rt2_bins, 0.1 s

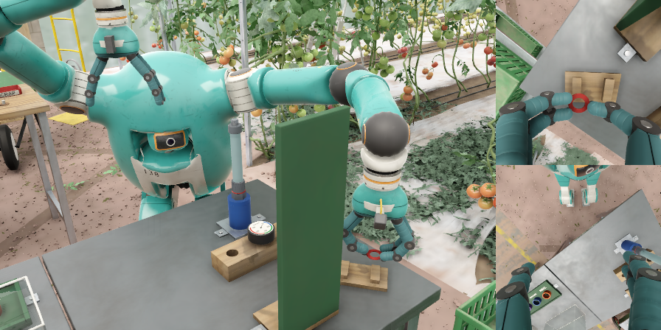R 372 -16 291, 0 0 -100, 0 100 0, 126, tips 0 -75 146, 12 74 147, -12 74 147. L 613 463 49, -1 1 -100, -29 -96 -1, 19, tips 0 21 130, 12 -16 131, -12 -15 131. Base. Camera 1272 258 542, -91 -2 -42, -1 100 -4

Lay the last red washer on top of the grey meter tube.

0 128 128 128 128 128 128 0 128 128 128 128 128 128 128 128 128 117 123 143 128 128 139 246 128 128 128 128 128 128 128 128 128 128 128 128
